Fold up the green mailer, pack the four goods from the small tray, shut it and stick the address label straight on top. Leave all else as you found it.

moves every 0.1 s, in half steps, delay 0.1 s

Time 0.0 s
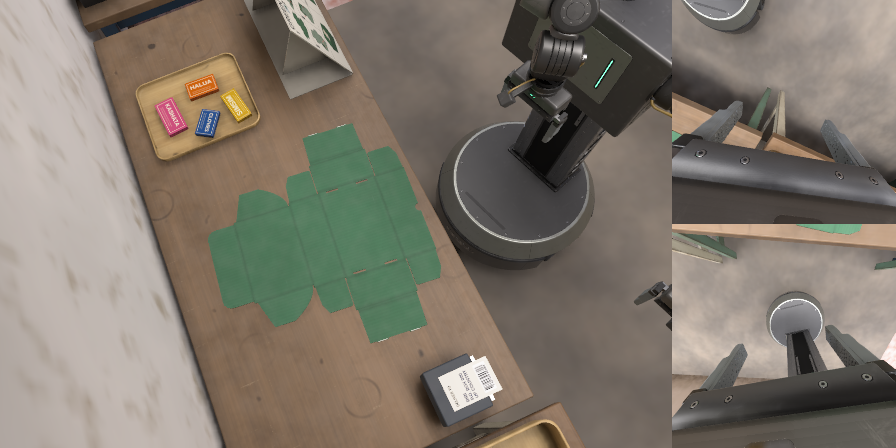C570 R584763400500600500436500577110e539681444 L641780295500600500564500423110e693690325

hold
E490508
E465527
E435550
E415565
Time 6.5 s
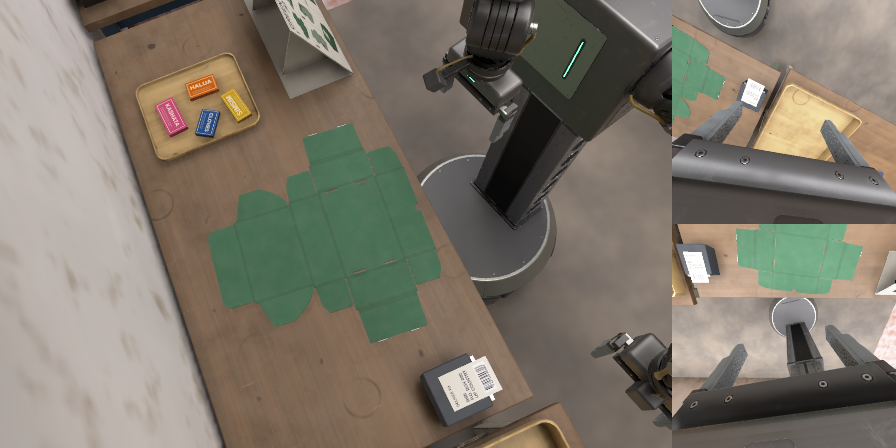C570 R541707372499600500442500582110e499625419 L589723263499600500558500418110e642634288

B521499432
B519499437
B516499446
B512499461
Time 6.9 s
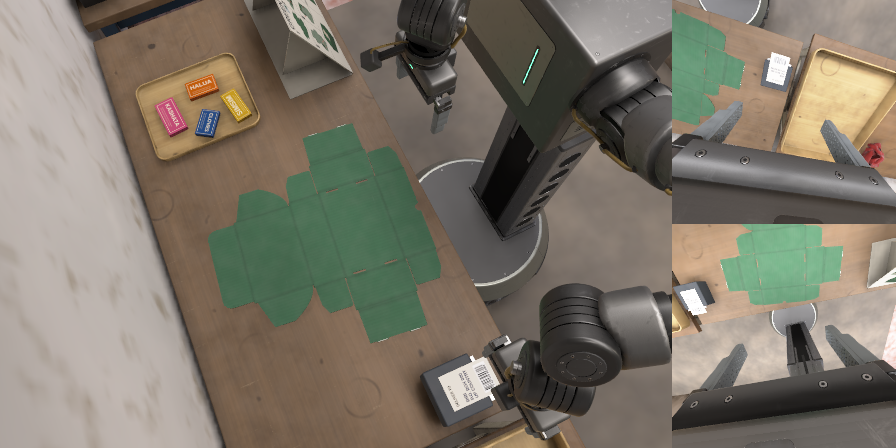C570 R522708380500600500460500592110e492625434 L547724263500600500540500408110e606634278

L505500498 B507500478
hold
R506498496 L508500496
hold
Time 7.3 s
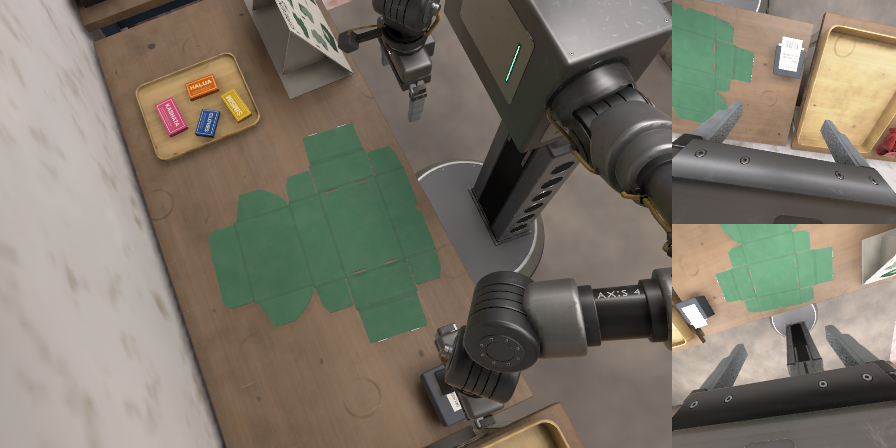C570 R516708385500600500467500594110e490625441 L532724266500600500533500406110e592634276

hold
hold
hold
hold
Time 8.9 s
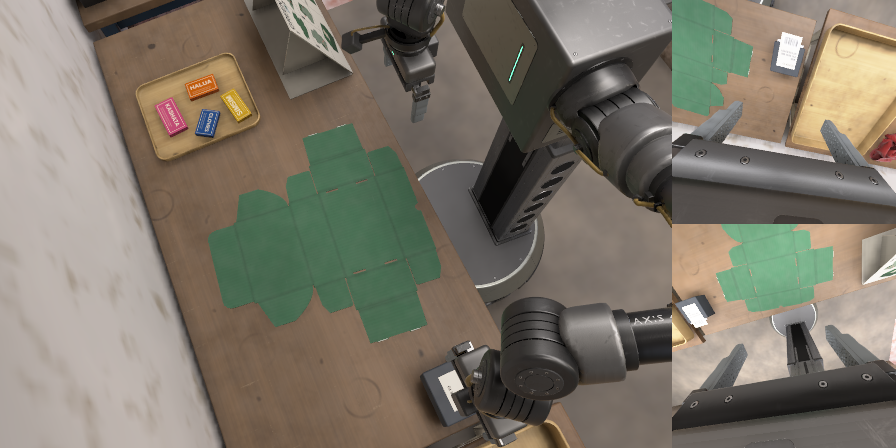C570 R517707384500600500467500594110e490625441 L538727260493600502540505408110e601639272

L527548465507482515500
L526560469509482516500
L519574475509484516500
L510588484511486517500
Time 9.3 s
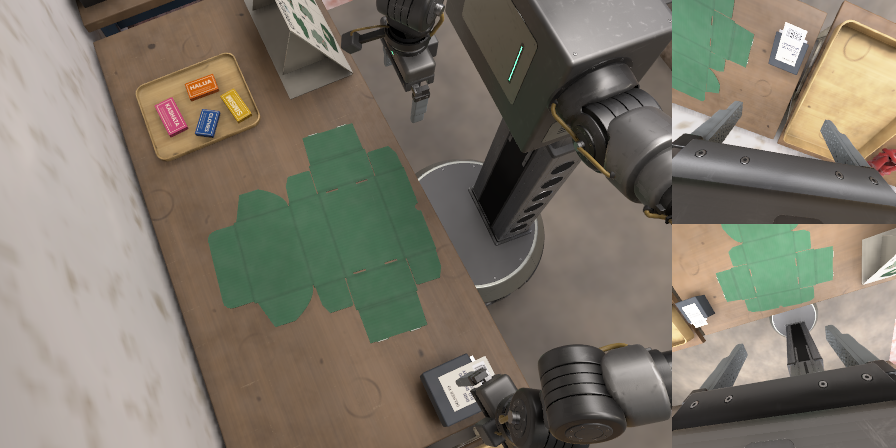C570 R517707384500600500467500594110e490625441 L543736253482598506550514414110e613652267

L496598499513490517500e534612476
L478608514516492516500e521628476
L460612528514496514500e497634478
L442614545512500513500e475630481
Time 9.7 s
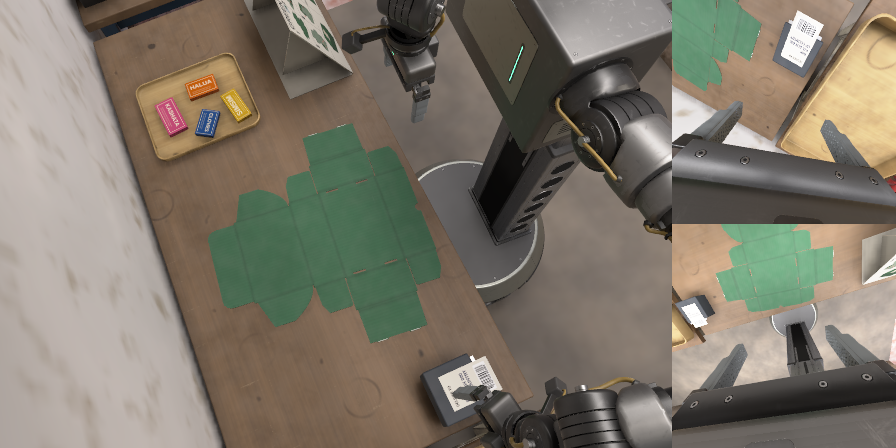C570 R517707384500600500467500594110e490625441 L543756252470594513554528420110e621675262

L420610563512506513500e457624485
L401602582511512512500e433622491
L383588597507518511500e410610496
L374578610503524510500e391596502
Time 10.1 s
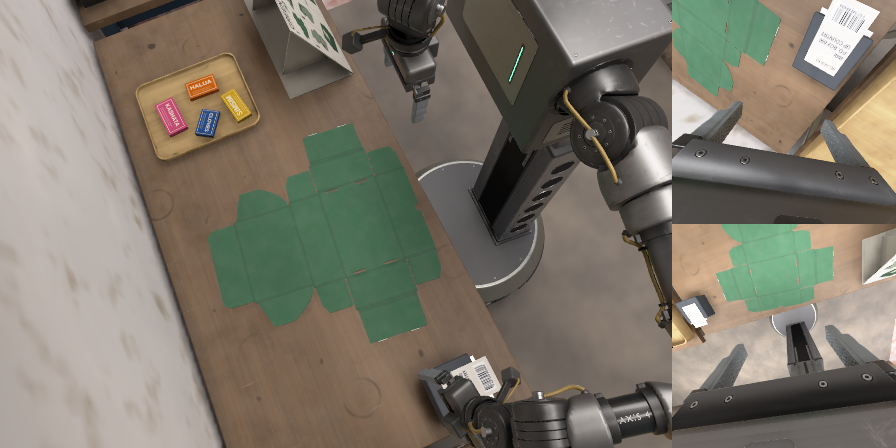C570 R517707384500600500467500594110e490625441 L528778263462590523548540422110e612701259

L365558618499528510500e374576508
L363542623495532509500e361556516
L366526622488534509500e352536524
L369510619481536510500e347514531
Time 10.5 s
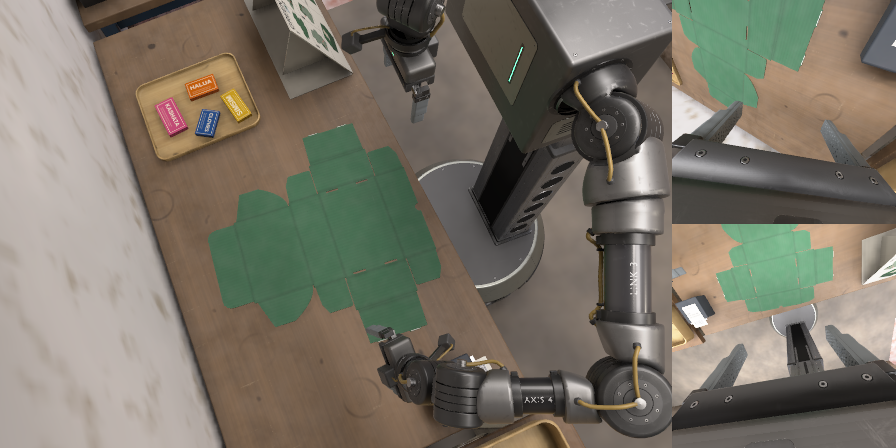C570 R517707384500600500467500594110e490625440 L501792286462587531529543415110e587717261

L375496613477538511500e351494537
L385484604473536512500e355476544
L400480590472530507500e364458549
L415480574477520500500e372448557
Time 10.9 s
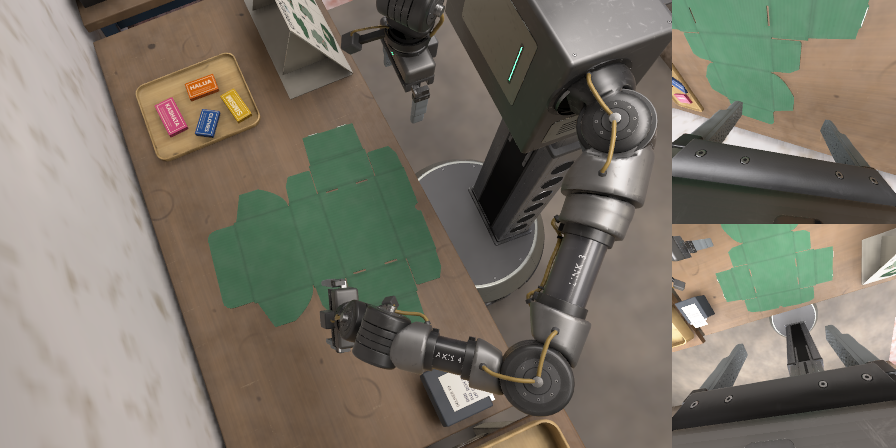C570 R517707384500600500467500594110e490625441 L475792310464589527503530405110e556717268

L434488555484506492500e386442559
L450492533490490486500e406438556
L459492515493480483500e416436557
L464488500493476483500e429438556
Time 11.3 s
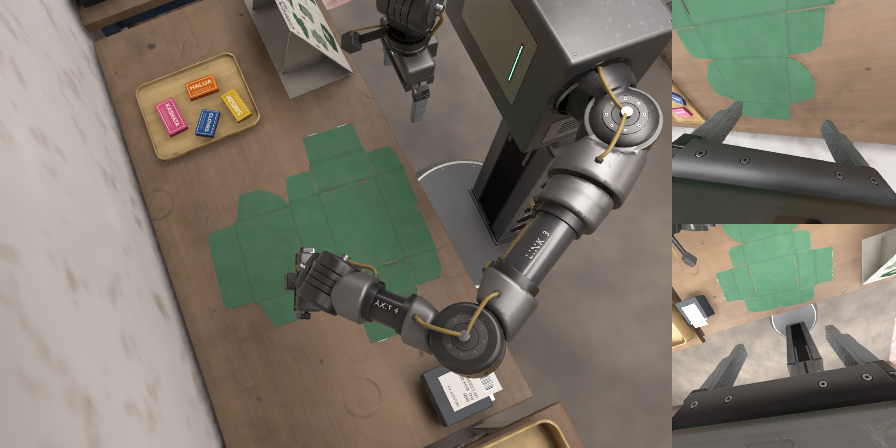C570 R517707384500600500467500594110e490625440 L462789321468593519496519402110e533706280

L469482491490476486500e442444551
L471478486491476490500e452448545
L474476484490478492500e462456542
L476476483491482495500e472460537
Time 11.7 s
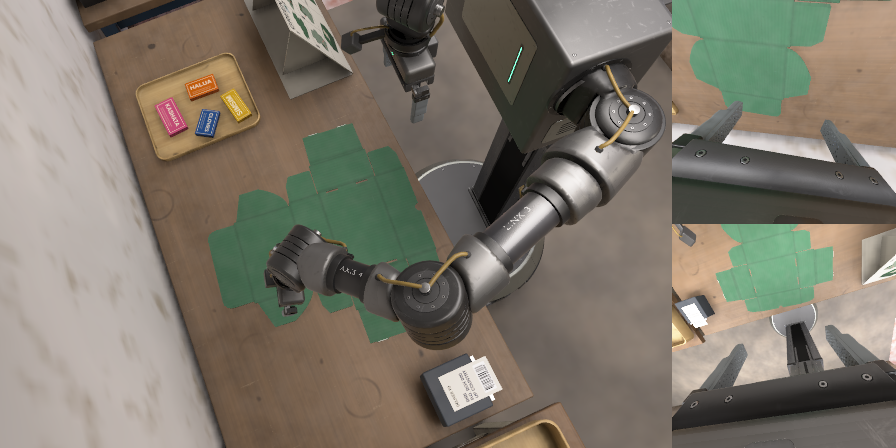C570 R517707384500600500467500594110e490625441 L454786321476597508516512402110e521694290

L482480485492486497500e479470531
L486484486494490498500e487474519
L490486492496492499500
L497496497498496499500
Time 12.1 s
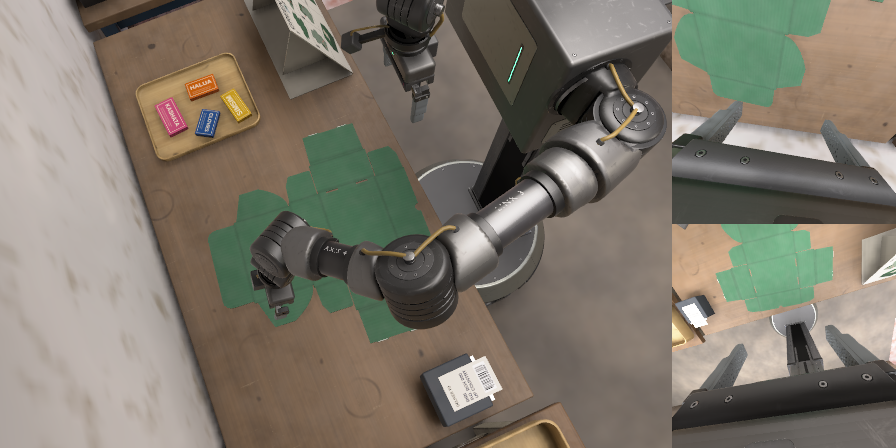C570 R517707384500600500467500594110e490625441 L449782317478598501526507404110e516687296

L498496499
hold
hold
R488526511498540499500 L500540500500500500475
R477552522495582496500 L500578500
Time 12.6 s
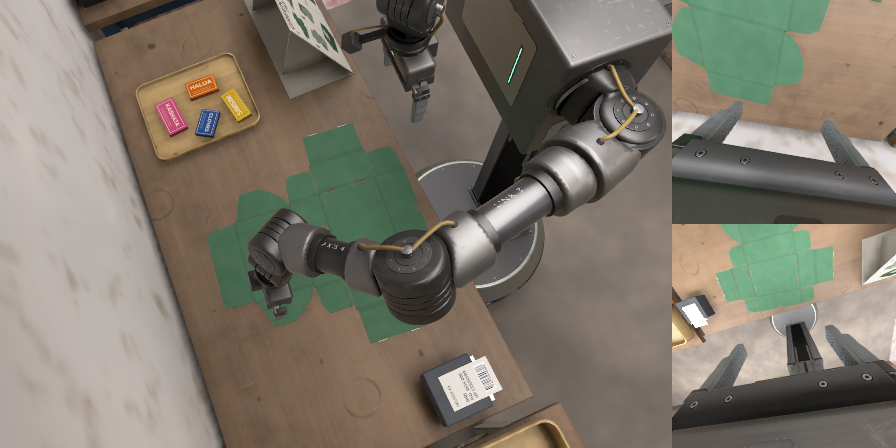C570 R517707384500600500467500594110e491626441 L449781317478598500528506404110e516687297

R468568529494602494500 L500602500
R464568530494602494500 L496594501
R467568528496604494500 L500562500
R473564529498604493500e456550523
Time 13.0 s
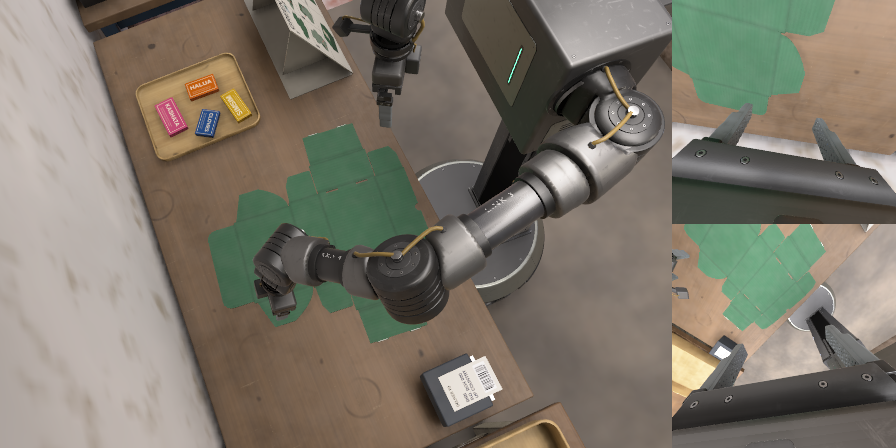C570 R511719389502600496529503596110e479636444 L449799317479598500528506404085e514699300

R475564529498604493500 Le497496501
R475564529498604493500 L502498501
R471566528499604491500 L499500502
R467566528499604491500
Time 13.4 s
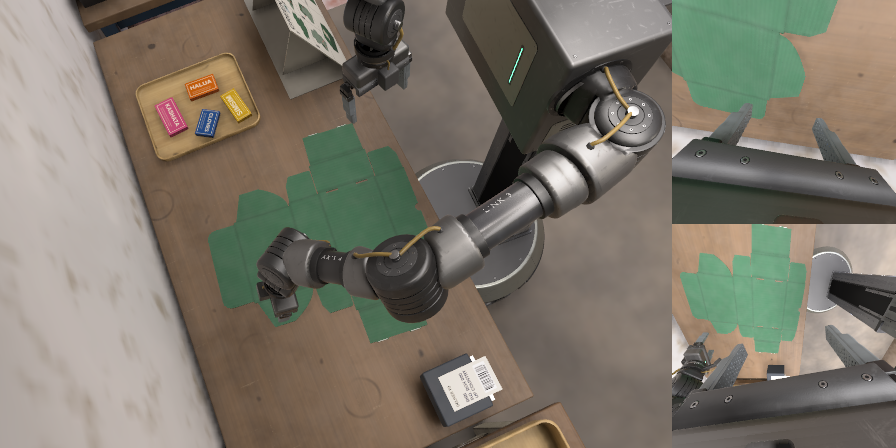C570 R506733395503600493585502552110e470647449 L449801317478598500528506404085e514701300

R467566528501604492500
R470566530501602492500e472554526
R473566529503602491500e474554525
R473564529503602491500e476552526
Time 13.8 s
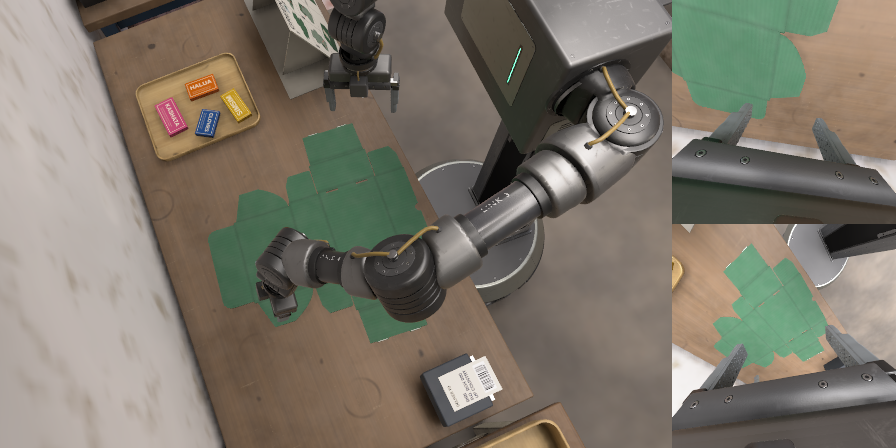C570 R499746400503600491598495481110e463659454 L449802317478598500528506404085e514701300

R470566530503604491500e481554523
R468566529503602492500
R468566531505604493500
R468566529505604493500
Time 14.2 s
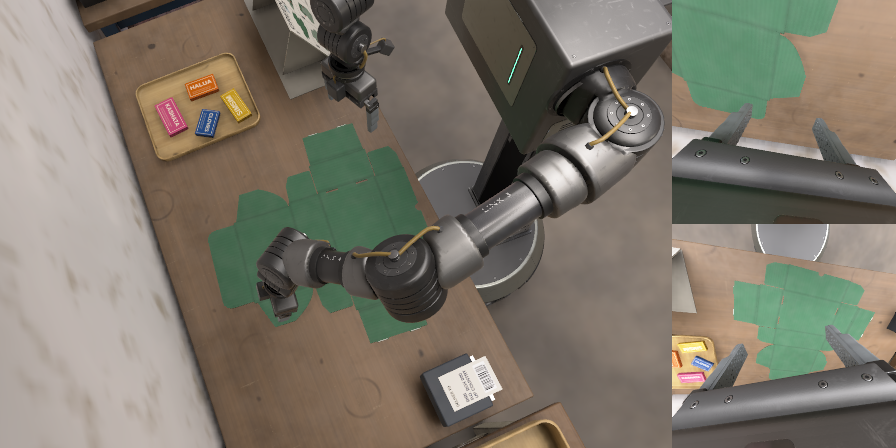C570 R493760406503600491561491421110e459670459 L449802317478598500528506404085e514701300

R470566530505604493500
R470568532506604494500
R467566533506602496500e493552525
R468566531506602496500e496548522
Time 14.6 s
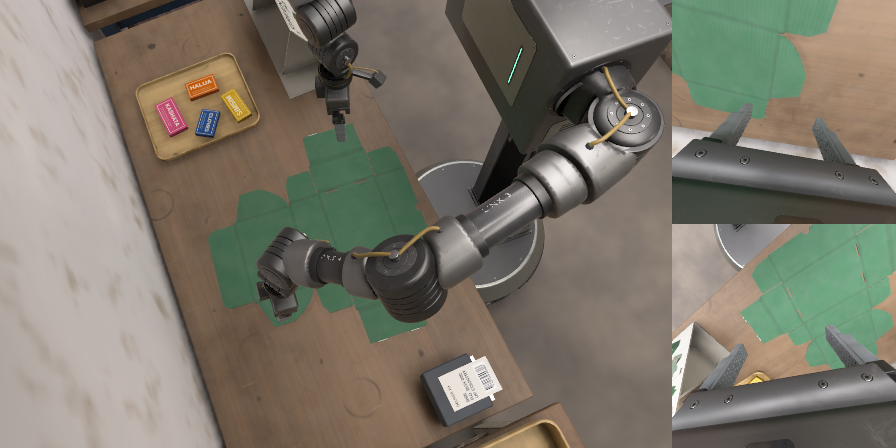C570 R487774413502600493491493401110e456683465 L449801317478598500528506404085e514701300

R470568532507604498500
R470568532507602498478
R470566532507602498500
R470562530506596500500
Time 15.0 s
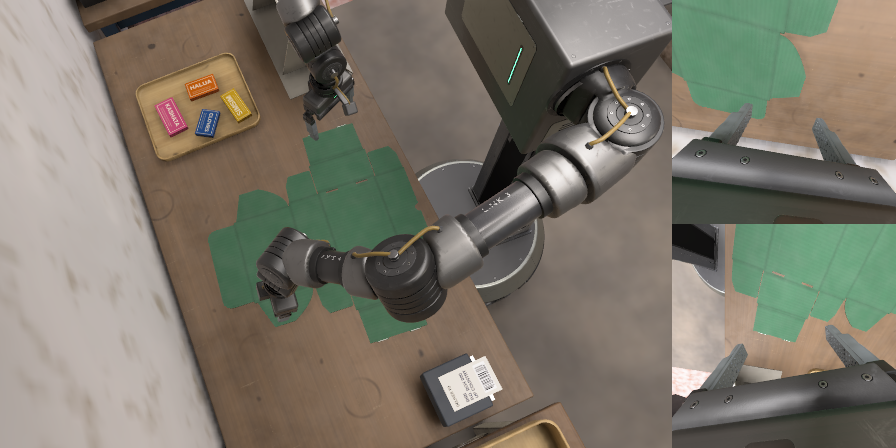C570 R480788419501600497427498431110e455693470 L449801317478598500528506404085e514701300

R482542521504564501500
R493516508502526501500
hold
hold
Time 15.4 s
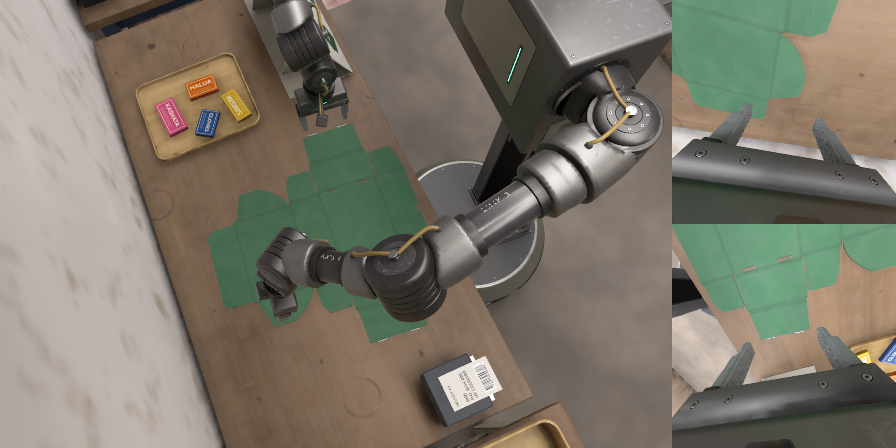C570 R476796423500600500404500471088e455701474 L449801317479598499528506404085e514701300

hold
hold
hold
R499538502e504526495 L499542502
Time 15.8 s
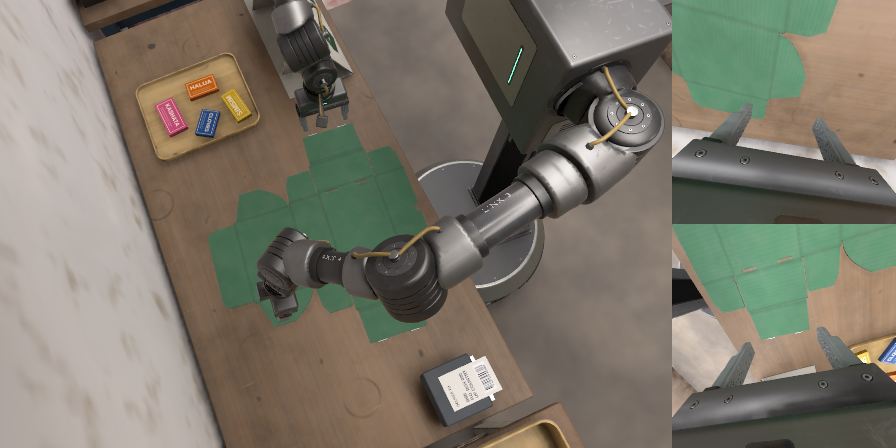C570 R476796423500600500404500471088e455701473 L449801317478598500528506404085e514701300

R499578502e506550494 L499586502
R499600502 L499614504
R497600503 L494610504
R499598504 L497596503
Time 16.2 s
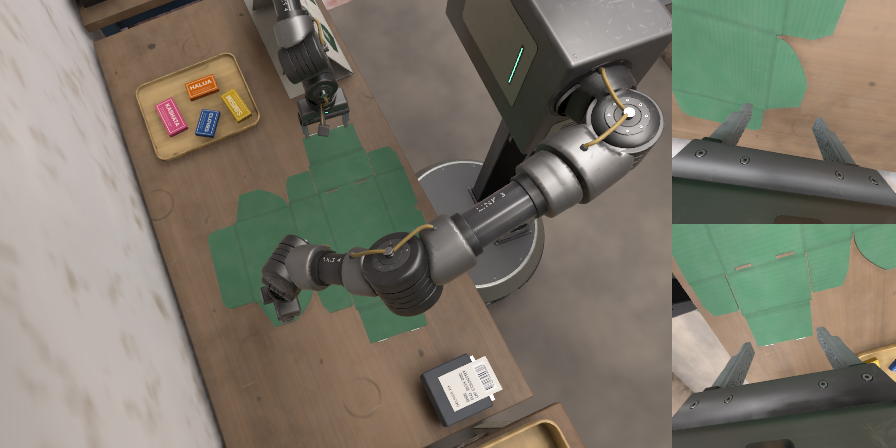C570 R476808423500600500404500471088e457709472 L449815317479598500528506404085e513711305

R501594504 L499576502
R501580503 L502542501
R501562503
R500534500 L499500497
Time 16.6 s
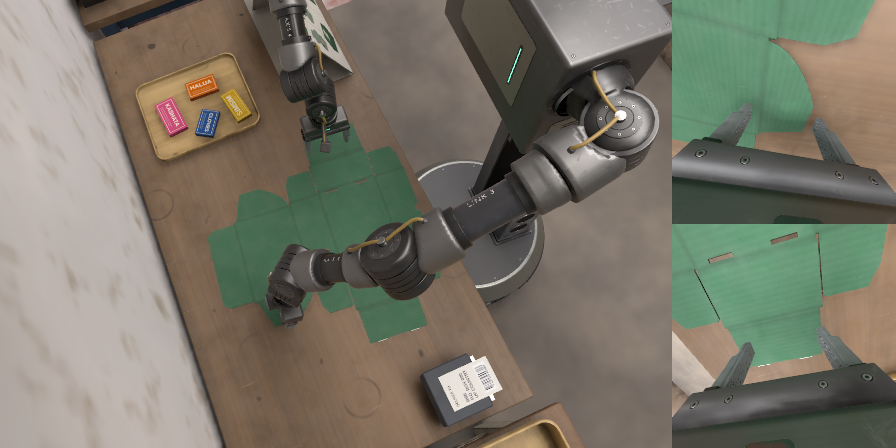C570 R476828424500600500404501471088e460723472 L449831318479598500528506404085e513725314

hold
hold
R500500500
R500500500
R500504500
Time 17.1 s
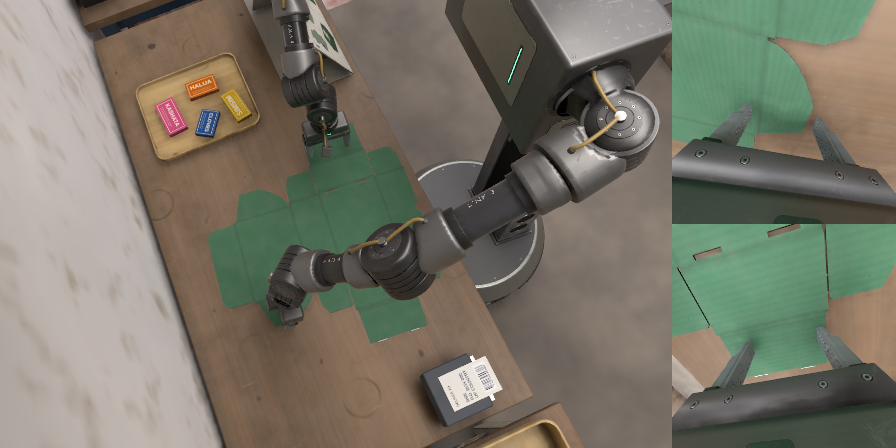C570 R476832424500600500404500471088e462726471 L448831317478598500528506404085e513725314

R500508500
R500512500
R500514500
R500510500
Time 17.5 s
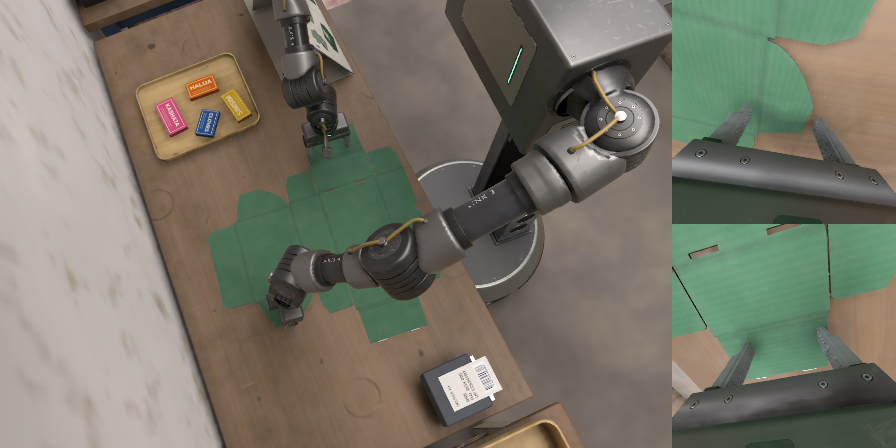C570 R475834424500600500404500471088e462727471 L448831317478598500528506404085e513725314

R502508501
hold
hold
R502510501 L499504502
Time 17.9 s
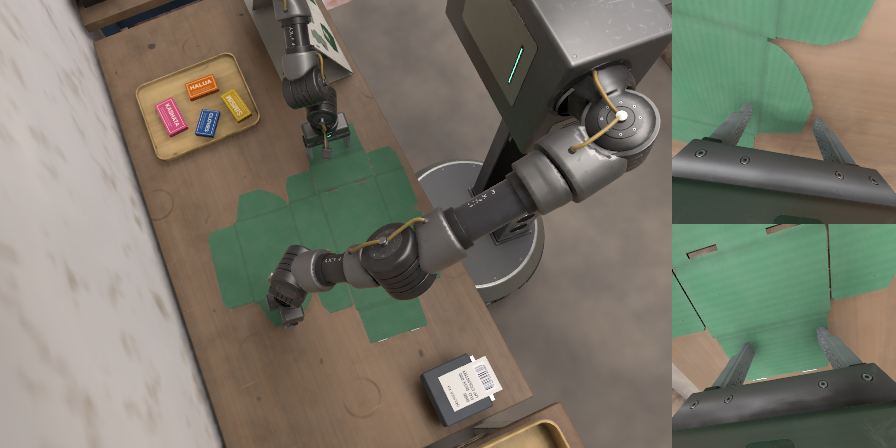C570 R475834424500600500404500471088e462728471 L448831317478598500528506404085e513725314

R502514501 L499508502
R502518501 L499512502498502499500
R502520501 L498512499
R502524501 L498510499500500500500
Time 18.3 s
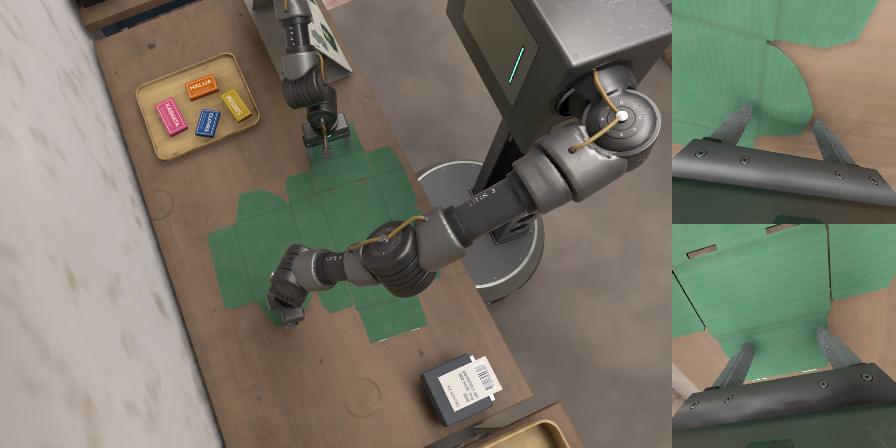C570 R475834424500600500404500471088e462728471 L449832318479598499528505404085e513726315

L498510499
L498510499
L496508499
L496502499
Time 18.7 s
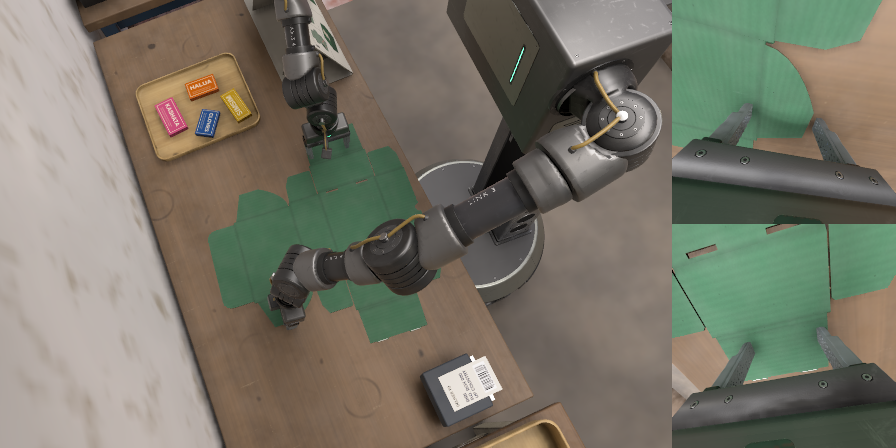C570 R475834424500600500404500471088e462728471 L449833318478598499528505404085e513727316

hold
hold
hold
hold
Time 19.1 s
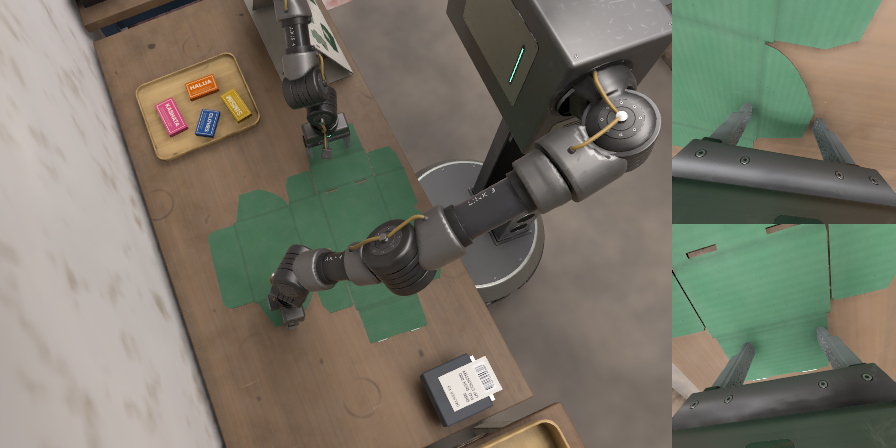C570 R475834424500600500404500471088e462728471 L449833318478598499528505404085e513727316

hold
R502526501 L495504507
L493504513
L491504520
L491504520
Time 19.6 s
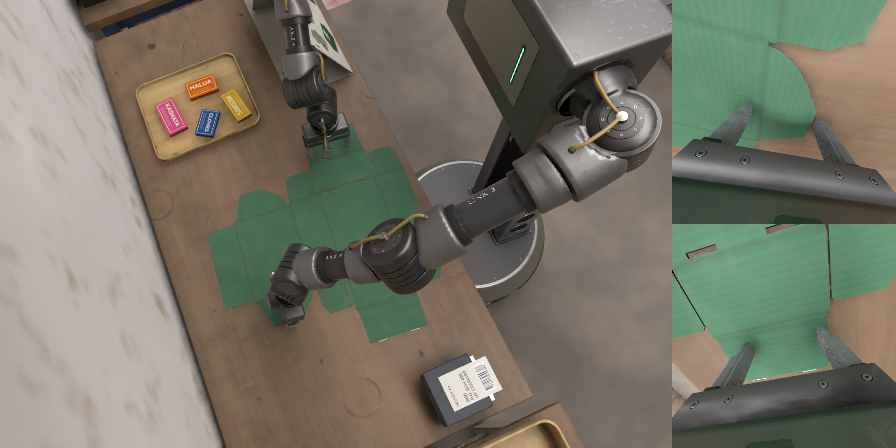C570 R475834424500600500404500471088e462728471 L449833319478598499528505404085e512728317

L492504516
L492502516
L493498514
L495494515
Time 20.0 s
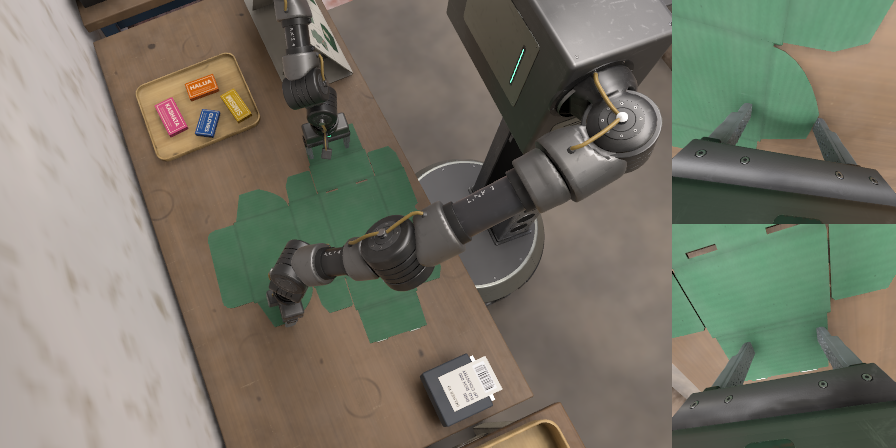C570 R475834424500600501404500471088e462728471 L448834320479598498528504404086e512728318

L494484517
L493476519
L492470523
L492466529
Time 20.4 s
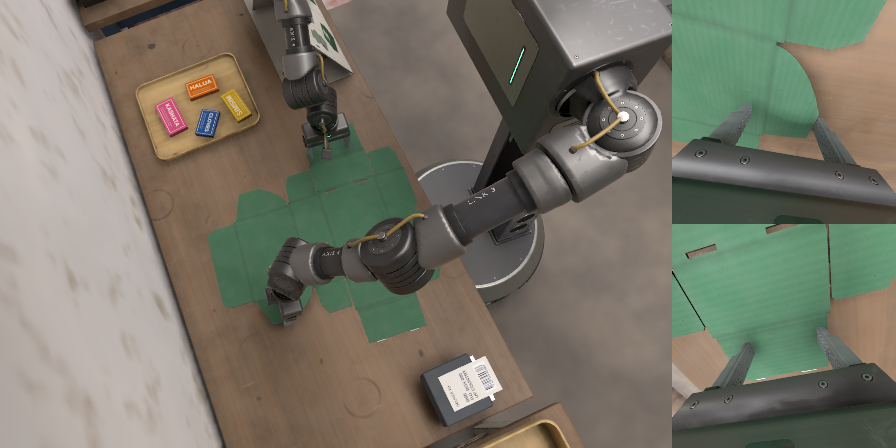C570 R475834424500600501404500471088e462728471 L448830320478598497528504404087e512725316

L489464536
L487464542
L486470550
L485478554
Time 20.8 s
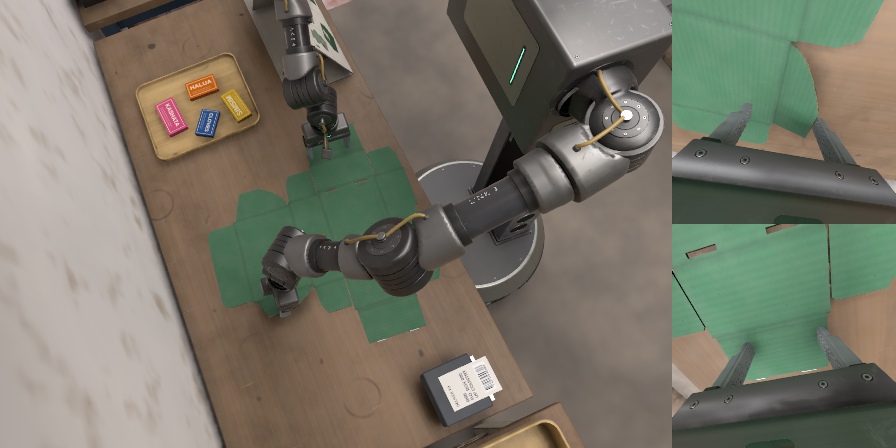C570 R475834424500600501404500471088e462728471 L446821324478598497528503404086e510719314

L487492542
L493506527
hold
hold
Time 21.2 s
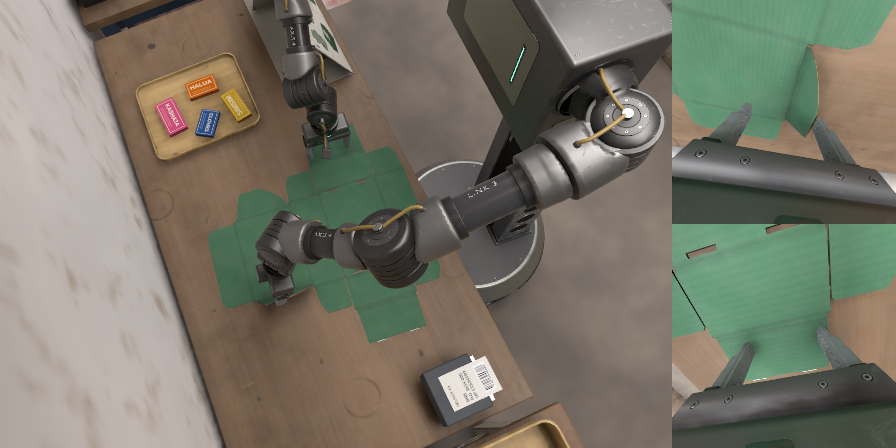C570 R475834424500600500404500471088e462728471 L445817329478598496528502404086e509716316

hold
L493528521512500508500e508514488
L487540525518500515476
L485552518524500517500
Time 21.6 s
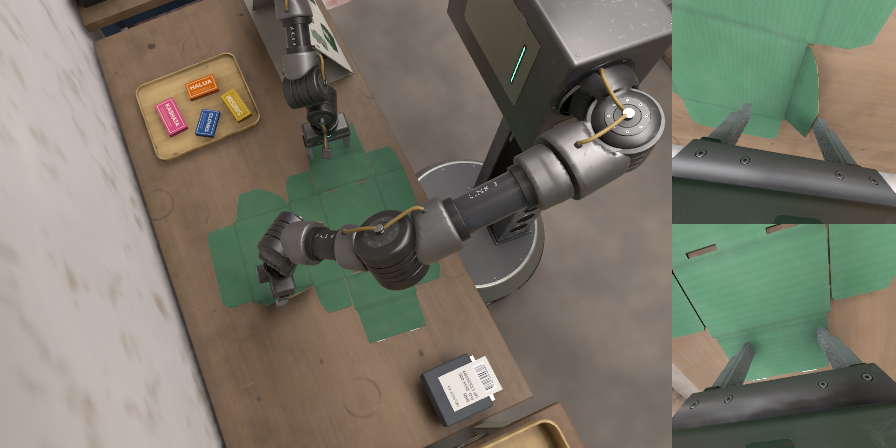C570 R475834424500600500404500471088e462728471 L445818329475597496529504404087e509716316

R501528498 L488558498525500513460
L490536475523498514500
L497526473521498514467
R502526501 L496522475516498510500
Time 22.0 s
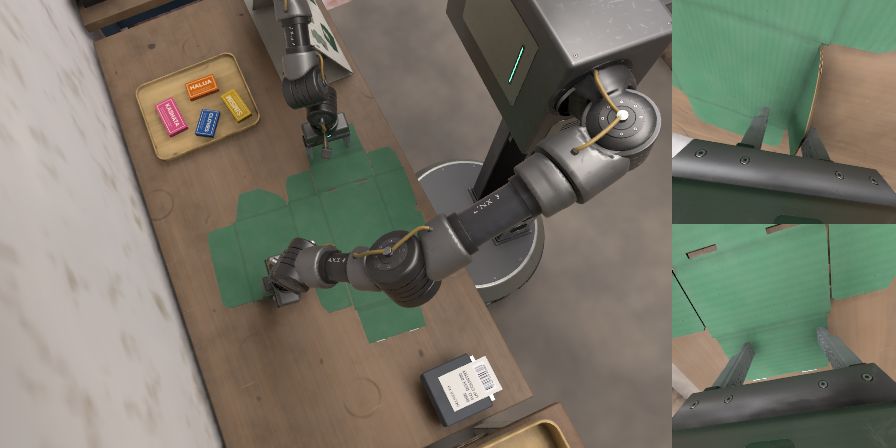C570 R475834424500600500404500471088e462728471 L443827328466593511528521406034e514724310

L495518479509500505474
L494512487
L495506496
hold
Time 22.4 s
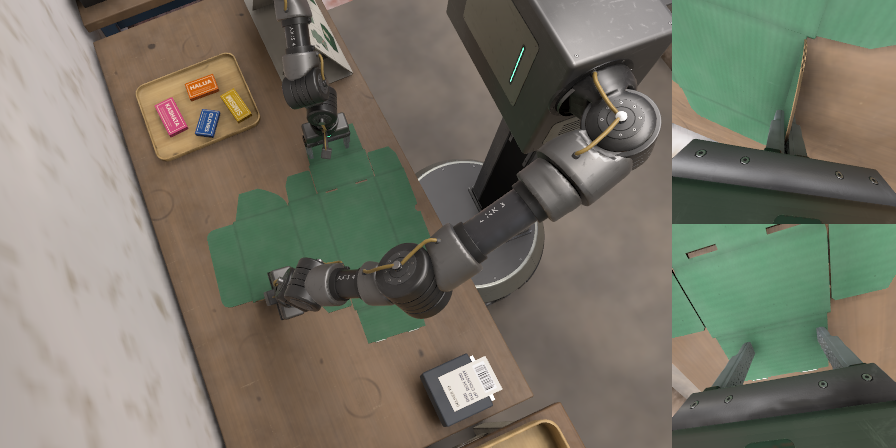C570 R475834424500600500404500471088e462728471 L443829325463591516527527408003e518727306

hold
L504486499505506510500
L515466501510512520504
L524452504512516526500
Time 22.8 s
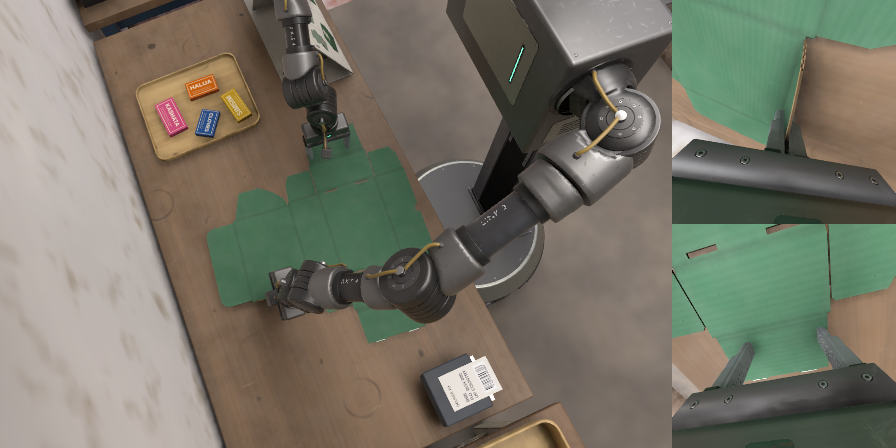C570 R475834424500600500404500471088e462728471 L444827324458589518525530408002e519727303

L532452507511522523500e554476424
L536456513510528519500e543474439
L539464516509534512504
L543474517507540505504
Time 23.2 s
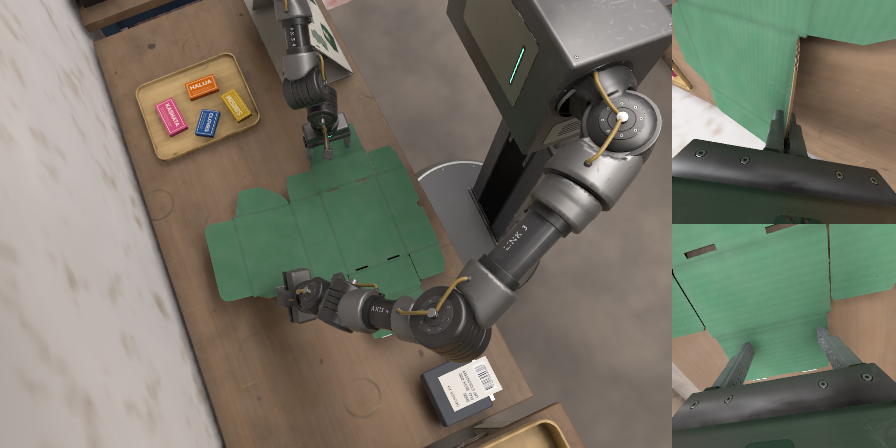C570 R476834424500600500405500469088e462728471 L448816324445578528510540409004e531723287

L545476516506544502504
L546478514504544501504
L547478512501544503500
L549482511494546504500
